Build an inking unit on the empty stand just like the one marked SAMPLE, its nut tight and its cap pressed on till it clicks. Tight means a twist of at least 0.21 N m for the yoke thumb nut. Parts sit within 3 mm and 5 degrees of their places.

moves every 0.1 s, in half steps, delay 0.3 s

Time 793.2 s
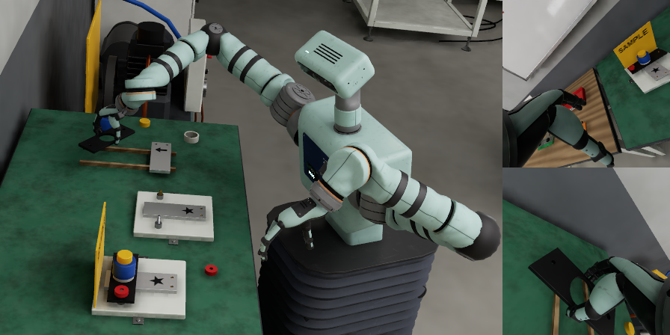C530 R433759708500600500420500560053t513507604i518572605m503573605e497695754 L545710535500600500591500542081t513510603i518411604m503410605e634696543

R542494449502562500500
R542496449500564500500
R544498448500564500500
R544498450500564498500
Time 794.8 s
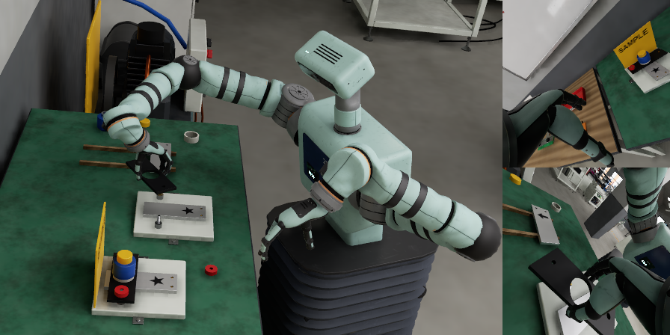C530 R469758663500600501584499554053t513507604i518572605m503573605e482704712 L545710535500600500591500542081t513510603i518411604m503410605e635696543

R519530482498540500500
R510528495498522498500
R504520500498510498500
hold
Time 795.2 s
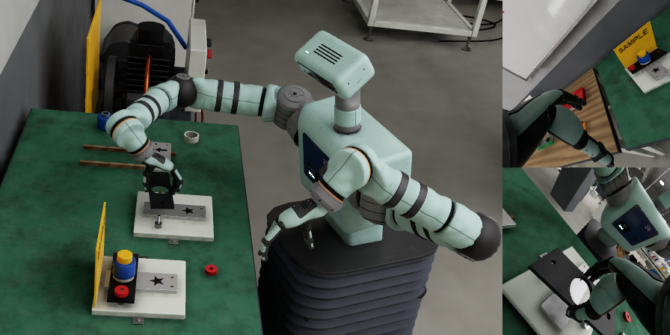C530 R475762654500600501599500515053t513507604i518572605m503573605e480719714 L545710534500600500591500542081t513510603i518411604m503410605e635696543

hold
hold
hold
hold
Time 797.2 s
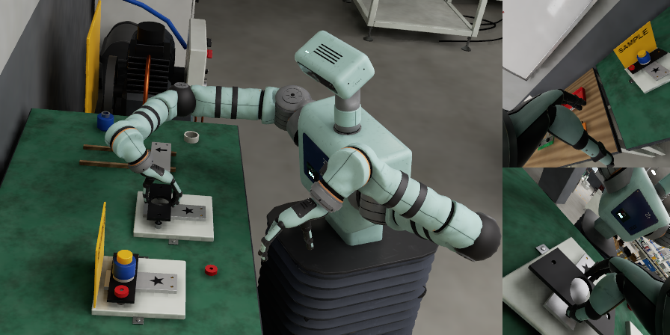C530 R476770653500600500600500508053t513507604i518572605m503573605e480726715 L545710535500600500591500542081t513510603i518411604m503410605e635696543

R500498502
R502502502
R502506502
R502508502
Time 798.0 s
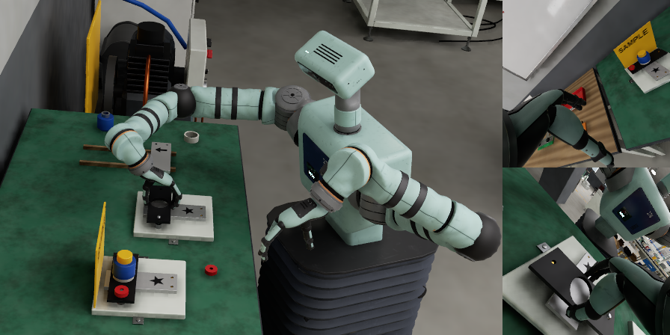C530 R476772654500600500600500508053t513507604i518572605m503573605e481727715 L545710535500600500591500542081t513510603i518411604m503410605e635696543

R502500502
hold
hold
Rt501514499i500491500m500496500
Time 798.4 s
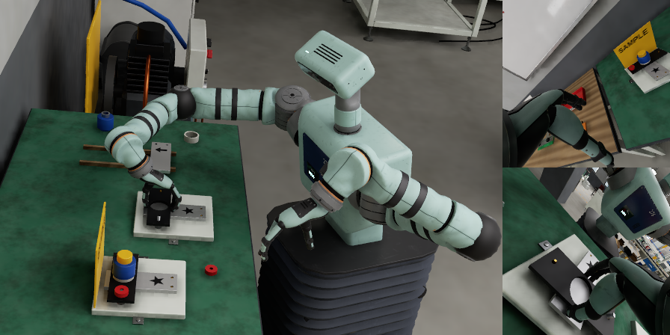C530 R475774654500600500600500508053t513507604i518572605m503573605e481728715 L545710535500600500591500542081t513510603i518411604m503410605e635696543

Rt500505500i500497500m500499500
Rt500499500i500501500m500501500
Rt500499500i500501500m500501500
Rt500498500i500502500m500502500
Rt500498500i500502500m500503500
Rt500494500i500505500m500506500
Rt500492500i500506500m500508500
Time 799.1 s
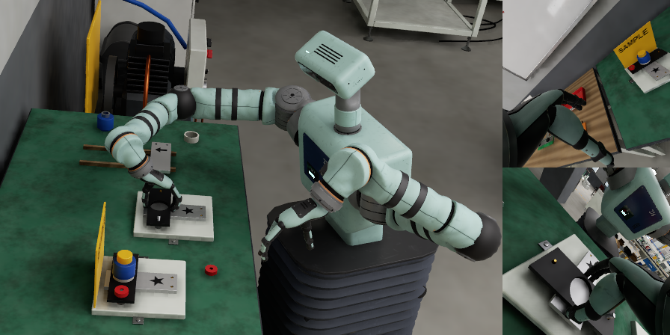C530 R476774654500600500600500508056t513505604i518574605m503574605e481728715 L545710535500600500591500542081t513510603i518411604m503410605e634696543

Ri500504500m500508500
R502500502t500498500m500507501
R502496502
R502476502500498502500
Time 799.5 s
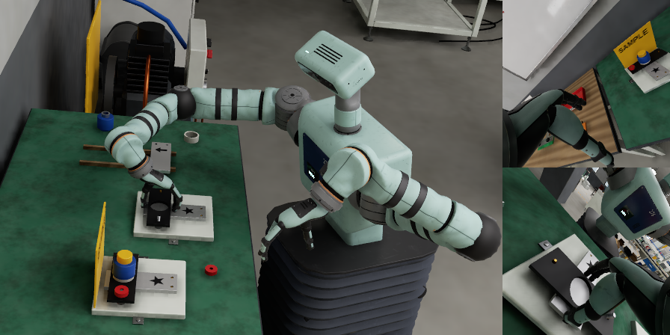C530 R475774654500600500600500508068t513499604i518580605m503579604e481729715 L545710535500600500591500542081t513510603i518411604m503410605e634696543

R502454502500492502500
R506450496498468500500m500496500
R513456489498440500500
R518464479500428500500m500496500
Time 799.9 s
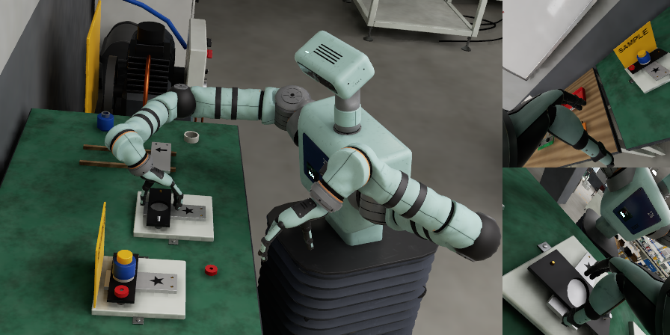C530 R475771654500600500600500509072t513498604i518580605m503585605e481727715 L545710535500600500591500542081t513510603i518411604m503410605e634696543

R524474470502426502500
R527482466500424502500
R527486466500424500500
R527488466500426500500
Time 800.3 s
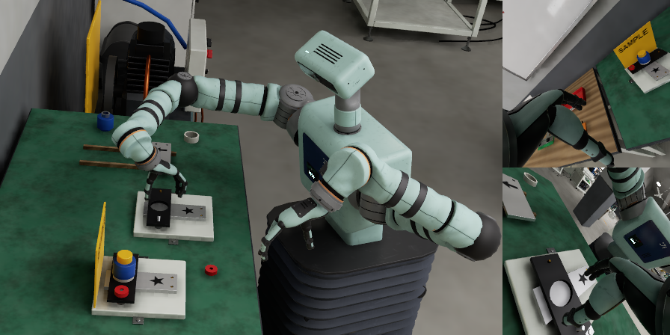C530 R478762650500600499586500551070t513498604i518580605m503581605e481714706 L545710535500600500591500542081t513510603i518411604m503410605e635696543

R527492466500426500500e529466438
R529494466500424500500e528474448
R529496466498424500500e528474452
R527496464498426500500
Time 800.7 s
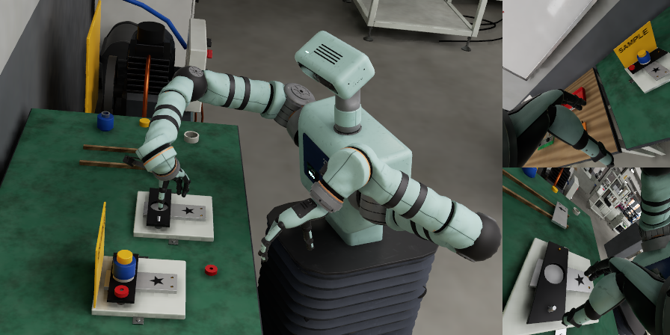C530 R484760641500600500544500590069t513498604i518580605m503580605e486702690 L545710534500600500591500542081t513510603i518411604m503410605e634696543

R527496464498426500500
R529498466500426500500
R529498466500424500500
R527496466498424500500
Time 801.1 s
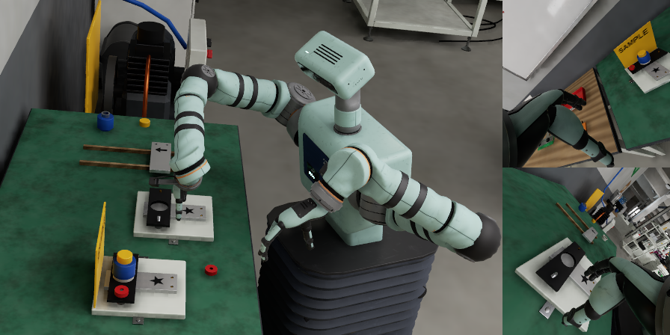C530 R490760633501600500487500599069t513498604i518580605m503580605e493696680 L545710534500600500591500542081t513510603i518411604m503410605e634696543

R527496466498426500500
R527496466498426500500e507496491
R527498464500426500500
R527498464500426500500
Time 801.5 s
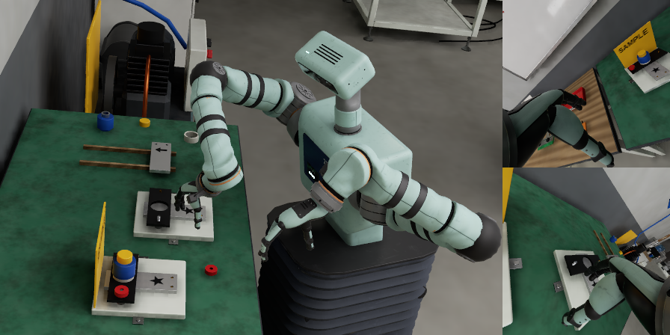C530 R495760626501600501440500580069t513498604i518580605m503580605e498691675 L545710534500600500591500542081t513510603i518411604m503410605e634696543

R527498466498426498500
R529500466498426498500
R527504466498426500500
R525506466498426500500
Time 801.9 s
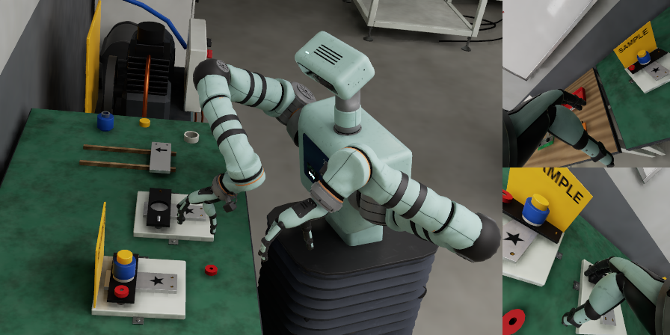C530 R502760616500600501404500528069t513498604i518580605m503580605e500689673 L545710534500600500591500542081t513510603i518411604m503410605e634696543

R526510468498426498500e477524516
R524516470498426498500e473534518
R522520472498428498500e470538522
R515524481500434498500
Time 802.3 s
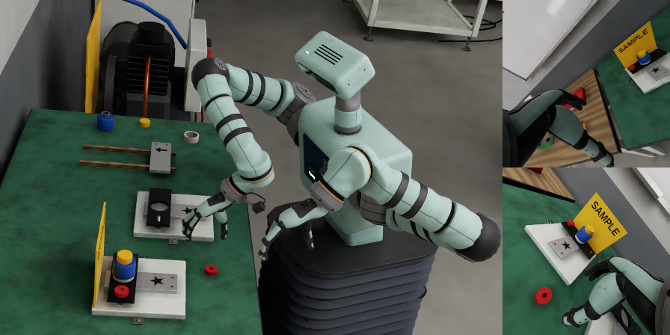C530 R508761608499600501404500471069t513498604i518580605m503580605e499689675 L545710534500600500591500542081t513510603i518411604m503410605e634696543

R509526489500444498500
R504524496498464498500
R502520502498482498500
R500510504498492498500
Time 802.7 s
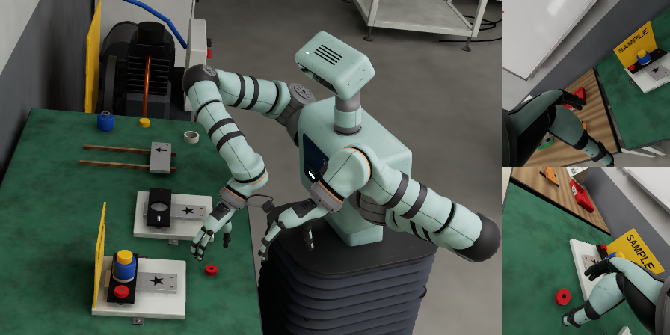C530 R512767602499600502432501427069t513498604i518580605m503580605e493696679 L545710534500600500591500542081t513510603i518411604m503410605e634696543

R500502504
R500498502500500500500
R500498502
R500500504t500503500i500496500m500498500
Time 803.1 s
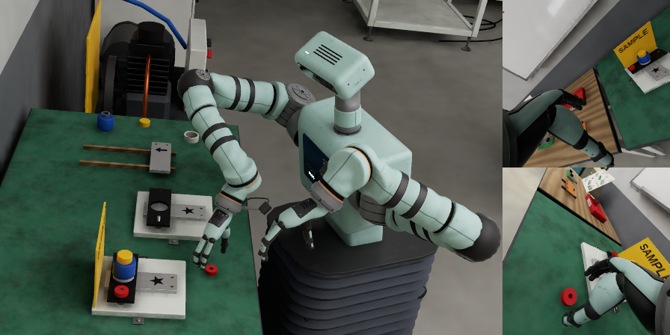C530 R512770602500600501443500418069t513498604i518580605m503580605e490700682 L545710534500600500591500542081t513510603i518411604m503410605e634696543

R500512504t500509500i500491500m500492500
R500524504498500500500t500507500i500498500m500496500
R500518504t500506500i500497500
R502506504t499501500i500497500m500498500
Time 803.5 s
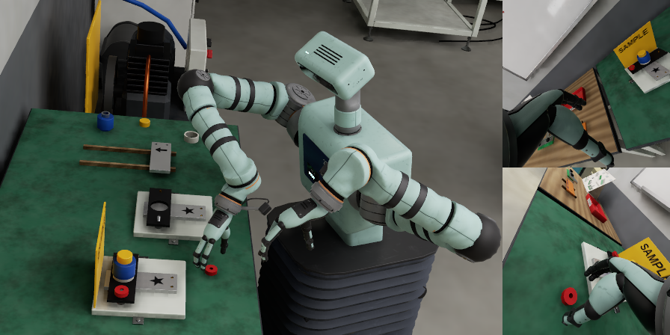C530 R512771602500600501443500418066t513500605i518578605m503579605e490700682 L545710534500600500591500542081t513510603i518411604m503410605e634696543

R502512504t499505500i500495500m500495500
R502522504i500495500
R500520502t500501500i500499500m500498500
R500512502t501506500i500495500m500498500
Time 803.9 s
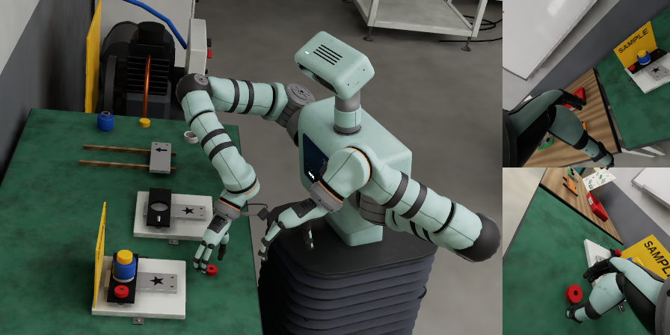C530 R512775602500600500443500418055t513506605i518572605m503574606e490703681 L545710534500600500591500542081t513510603i518411604m503410605e634696543

Rt500501500i500499500m500498500
Rt500504500i500497500
Rt500499500i500501500
hold
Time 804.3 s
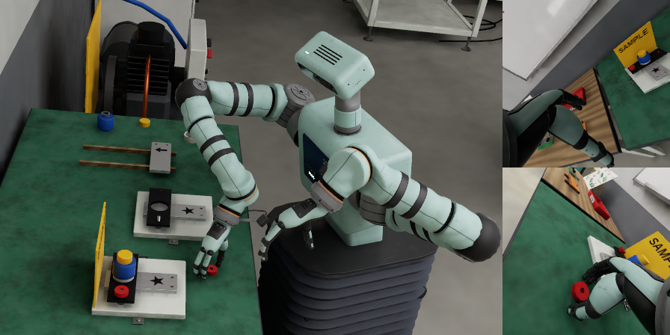C530 R512780602500600500443500418045t513511605i518568605m503570606e490706680 L545710534500600500591500542081t513510603i518411604m503410605e634696543

R500498502t500502500i500497500m500497500
Rt500508500i500491500m500491500
Rt500512500i500488500m500488500
Rt500502500i500499500m500499500
Rt500507499i500496499m500498499
Rt501512497i500492498m500496498
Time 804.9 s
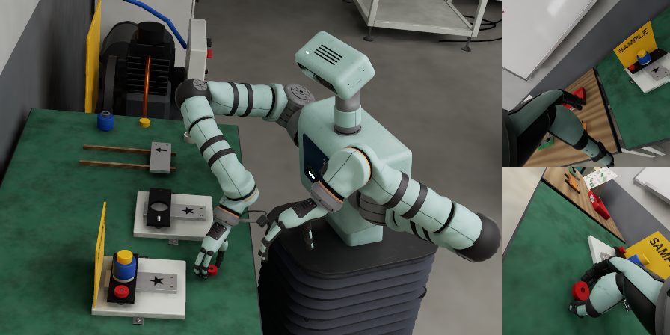C530 R512780602500600500443500418034t513516605i518562605m503564606e490706680 L545710534500600500591500542081t513510603i518411604m503410605e634696543

Rt501516496i499489498m500493498
R500492504t501513497
R500486504i499489498
R500466504t501512497i500489497m500497500
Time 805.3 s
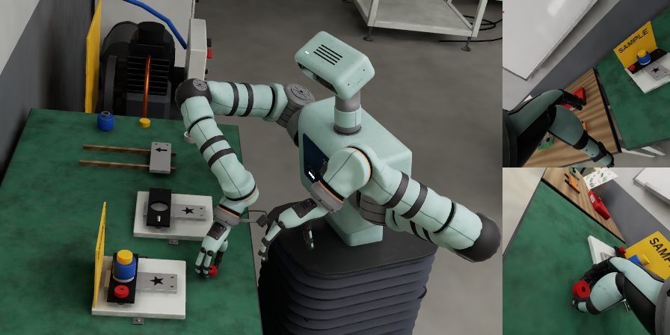C530 R512780602500600500443500418023t513522604i518559605m503558604e490706680 L545710534500600500591500542081t513510603i518411604m503410605e634696543

R496444506
R482426521
R465420539
R448434556
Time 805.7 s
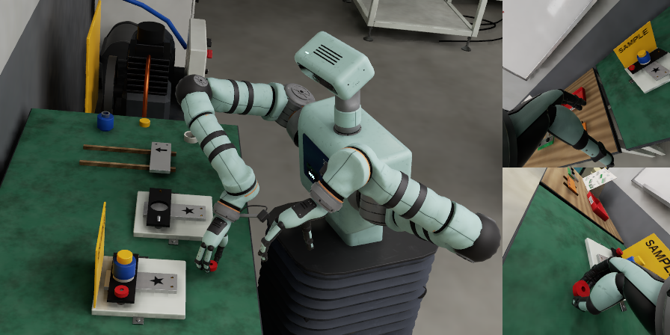C530 R512775602500600500443500418022t512523604i518558605m503557604e490704681 L545710534500600500591500542081t513510603i518411604m503410605e634696543

R435454567
R426476576500502500500t502512497i499491498
R424490578t502511497m500498499
R424496578
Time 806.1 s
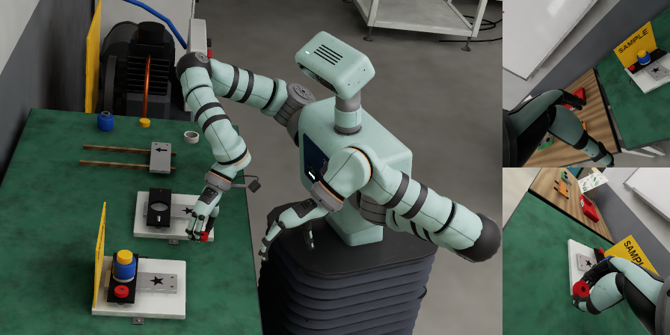C530 R505761609500600500443499418022t512522604i518558605m503556605e488694694 L545710534500600500591500542081t513510603i518411604m503410605e634696543

R426500576t501511497
R435512567
R450522554
R470526532
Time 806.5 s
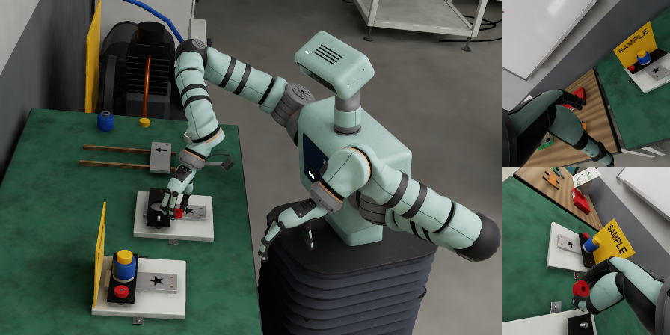C530 R486758628500600499442499418022t513522604i518558605m503556604e485694716 L545710535500600500591500542081t513510603i518411604m503410605e634696543

R489526513
R498516504
R502504502
hold
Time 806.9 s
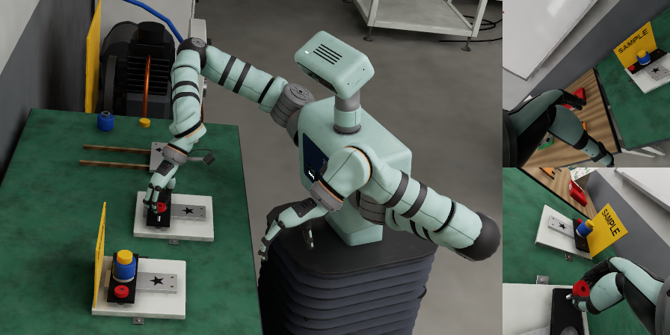C530 R477764637500600499442499418022t513522604i518558605m503556604e485698728 L545710535500600500591500542081t513510603i518411604m503410605e634696543

hold
hold
hold
R502500502
R504504504
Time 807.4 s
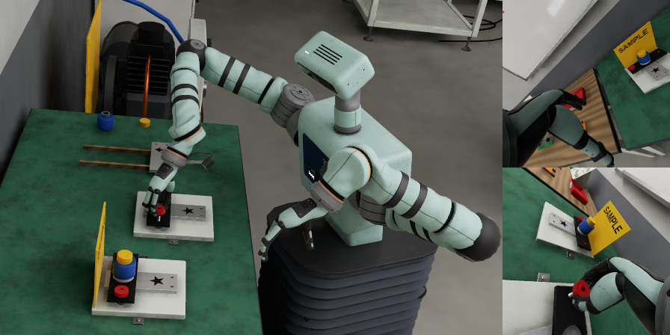C530 R477765637500600500442500419022t513522604i518558605m503556604e485699728 L545710535500600500591500542081t513510603i518411604m503410605e634696543

R502508504
R502510504
R502510502t500510497
R500508502
R500508502
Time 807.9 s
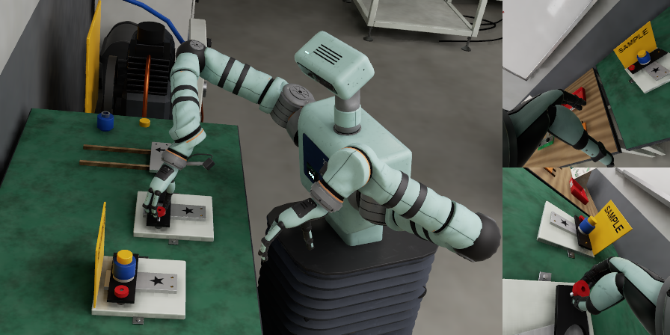C530 R477767637500600500442500419022t513522604i518558605m503556604e485700728 L545710535500600500591500542081t513510603i518411604m503410605e634696543

R502506502
R502502502t501514496i500489497m501497499
hold
hold
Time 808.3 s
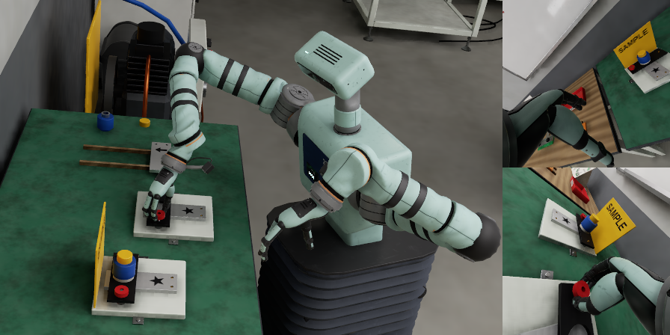C530 R477769637500600500442500419022t512522604i518558605m503556604e484701727 L545710535500600500591500542081t513510603i518411604m503410605e634696543

R502500502502544500500
R502500502502588500500
R502500502500604500500
R500500502500606500500
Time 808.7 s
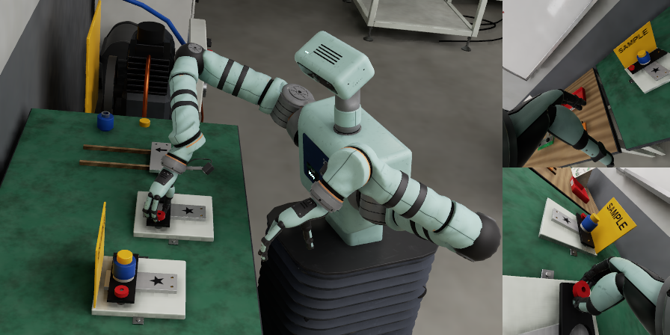C530 R477770637499600500442499419022t512522604i518557605m504556604e484701727 L545710535500600500591500542081t513510603i518411604m503410605e634696543

R500500502500606502500
R500500502502602502500t504515497
R500498502502588500500
R502498504502568500500
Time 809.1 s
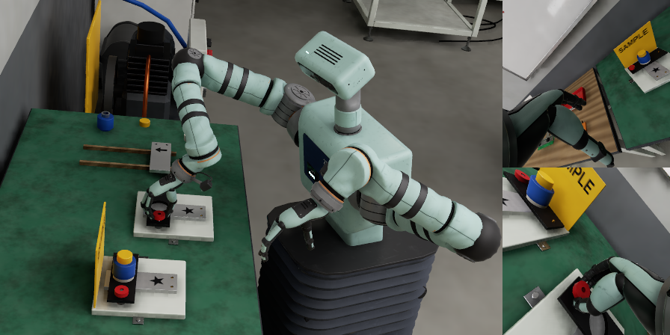C530 R477770637500600500401500487022t511522604i518556605m504556604e484699712 L545710534500600500591500542081t513510603i518411604m503410605e634696543

R502500504500538502500
R500500504500514502500t504513497i499492498m500498500
Rt504512497m500499500
Rt504511497i499493498
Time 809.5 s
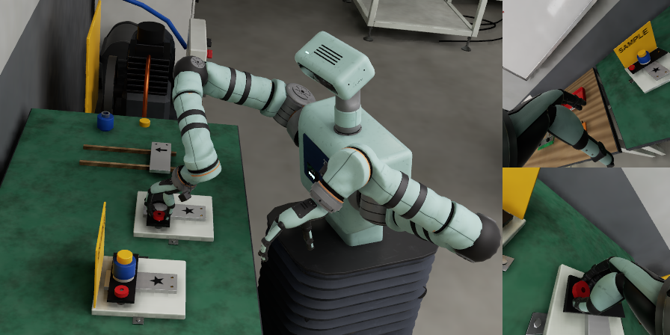C530 R477770637500600500410500544022t511522604i518556605m504556604e486698696 L545710534500600500591500542081t513510603i518411604m503410605e634696543

Rt502508498i499494499
R491498509t500503500i500498500
R481496514500498498500t499500500i501500500m500501500
R470496504500492498500t500501500i500503500m500502500
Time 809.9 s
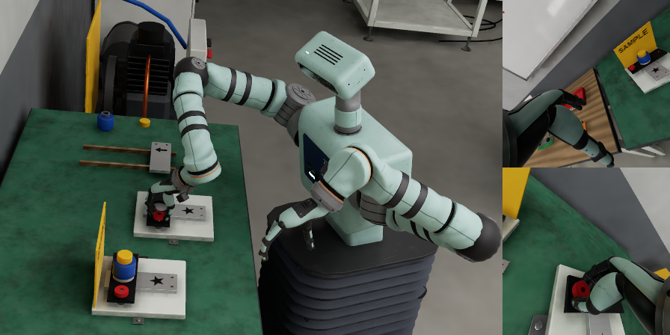C530 R477770638500600500411500546022t513521604i518557605m504556604e486698695 L545710535500600500591500542081t513510603i518411604m503410605e634696543

R461498493500486500500t500504499i500504500m500503500
R454498502498484502500t502507499i500504500m500503500
R455498516498484502500t501509499i500506500m500506500
R470500532500484500500t497508499i500508500m500509501
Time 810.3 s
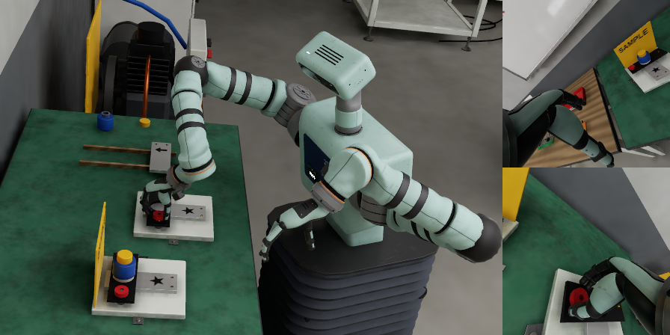C530 R473769637501600501409501542036t510508605i518557605m504557604e486698697 L545710534500600500591500542081t513510603i518411604m503410605e634696543

R491498541500482500500t494505499
R519498533500480500500t493501499e495502537
R537496517500482500500t495499500m500502500e496504524
R542496495500482500500t499497500e500500500
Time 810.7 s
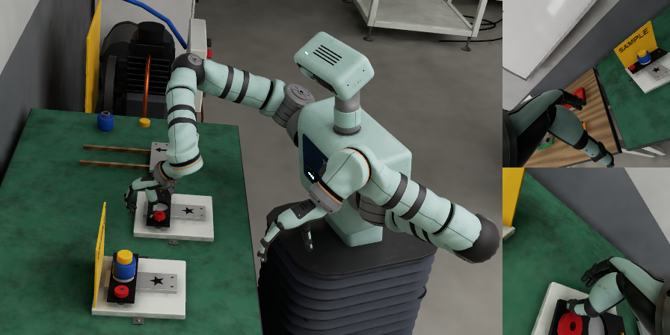C530 R465770640501600500405500531038t517514604i518565605m504564605e485698702 L544710534500600500591500542081t513510603i518411604m503410605e634696543

R534498477500482500500t501497501
R517500467500484500500
R501500464500484500500t503498500
R480498469500484500500t505500500
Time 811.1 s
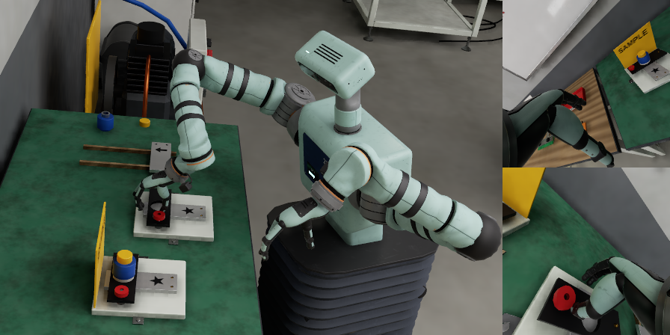C530 R472769643500600500402500520041t511513604i518567605m504567605e484698707 L545710535500600500591500542081t513510603i518411604m503410605e634696543

R462498481500484500500t506503500
R456498499498482500500t506507500
R459498519498482500500t502511500
R479498534498484500500t497512500
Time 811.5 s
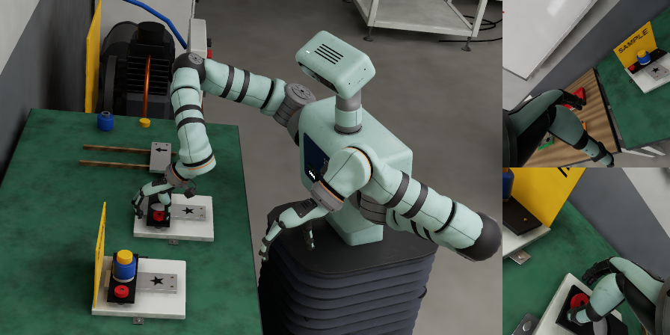C530 R472770635500600501400500505051t512503604i518567605m504567605e484699703 L545710534500600500591500542081t513510603i518411604m503410605e634696543

R503498540500484500500t495508500
R528498530500482500500t493503501
R543498515500482500500t491498501
R544500495500482500500t492492501
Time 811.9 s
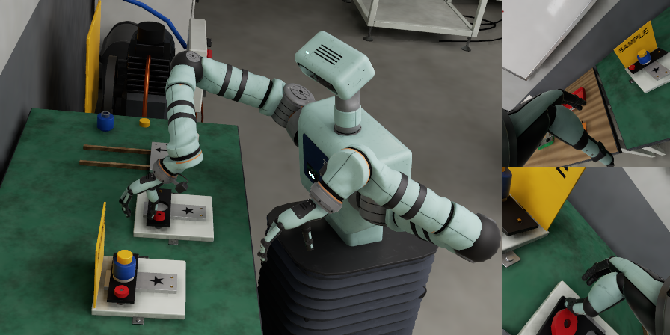C530 R465770638501600500400501493039t521516604i518567605m504567605e483700709 L545710534500600500591500542081t513510603i518411604m503410605e634696543

R536500475500482500500t496489501
R517498463500482500500t500489501
R495496458500482500500t505492500
R473498468500484500500t508497500
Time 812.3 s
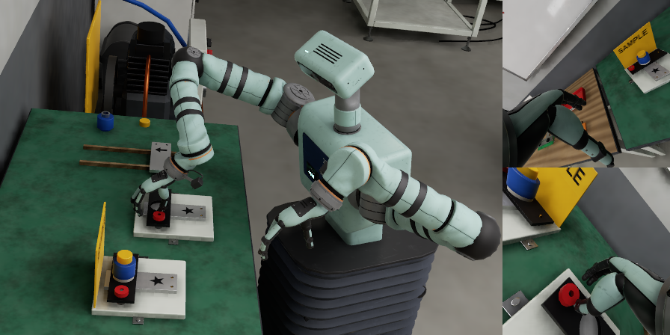C530 R473770639500600500402500479036t507518604i518567605m504567605e484699714 L545710535500600500591500542081t513510603i518411604m503410605e635696543

R459498483498484500500t509503500
R458498503498484500500t505510500
R468500525498484500500t498512500
R489498539498482502500t495511500
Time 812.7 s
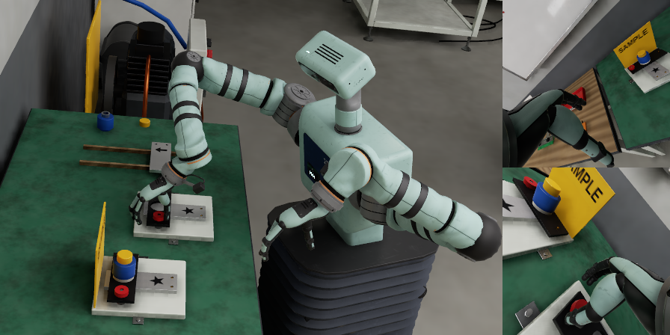C530 R471770632501600501406501466055t513500604i518567605m504567605e483700709 L545710534500600500591500542081t513510603i518411604m503410605e634696543

R509500543500482502500t490508501
R533500534500482500500t489498501
R547502516500482500500t488491501
R545502490500482500500t491485502
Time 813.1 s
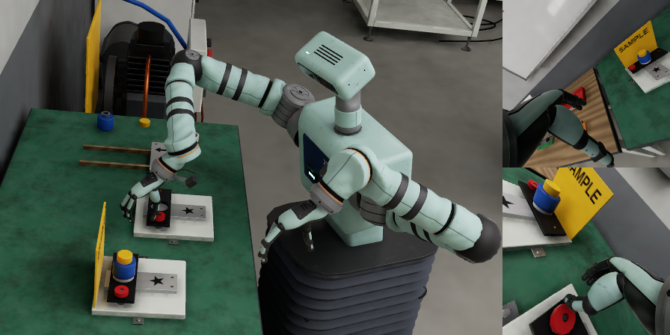C530 R467770635500600500411500455035t523519603i518567605m504567605e483702716 L545711534500600500591500542081t513510603i518411604m503410605e634696543

R534500469500482500500t497484502
R511498459500482500500t503489501
R489498459500482500500t506494501
R470498472500484500500t509501501
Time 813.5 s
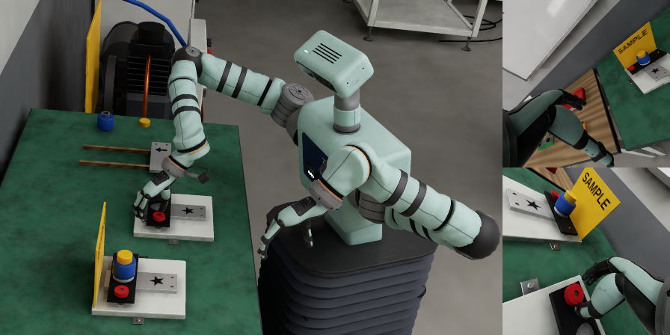C530 R474770636500600500417500444040t504514604i518567605m504567605e483701720 L545710535500600500591500542081t513510603i518411604m503410605e634696543

R459498489500484500500t507509501
R463498511498484500500t501514500
R474500530498482500500t495516500
R495500544500482500500t488514500
